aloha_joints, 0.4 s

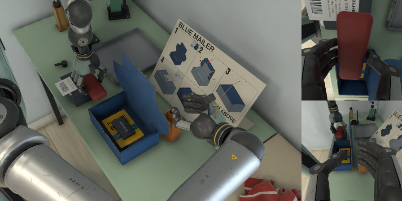R joints 85 70 -92 92 -49 63 127, 505 -240 322, -10 93 -35, 99 11 -1, 23, tips 0 -21 145, 23 19 147, 0 19 147, -23 19 147. L joints 96 32 -113 131 -72 -9 11, 358 131 135, 0 1 -100, 100 7 0, 51, tips 0 35 145, 23 -34 147, 0 -33 146, -23 -33 147. Torso joints 803. Base. Camera 173 -669 1041, 29 54 -79, 88 -48 0
[1.677, 0.552, -1.974, 2.288, -1.255, -0.161, 0.192, 0.40, 0.000, 0.035, 0.145, 0.023, -0.034, 0.147, 0.000, -0.033, 0.146, -0.023, -0.033, 0.147, 1.480, 1.226, -1.608, 1.612, -0.856, 1.097, 2.213, 0.18, 0.000, -0.021, 0.145, 0.023, 0.019, 0.147, 0.000, 0.019, 0.147, -0.023, 0.019, 0.147, 0.803, 0.000, 0.000, 0.000]

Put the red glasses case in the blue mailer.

[1.670, 0.241, -1.939, 2.134, -1.231, -0.099, 0.373, 0.29, 0.000, 0.018, 0.141, 0.023, -0.024, 0.145, 0.000, -0.024, 0.144, -0.023, -0.024, 0.145, 1.479, 1.227, -1.606, 1.615, -0.854, 1.095, 2.215, 0.18, 0.000, -0.021, 0.145, 0.023, 0.020, 0.147, 0.000, 0.020, 0.147, -0.023, 0.020, 0.147, 0.804, 0.000, 0.000, 0.000]
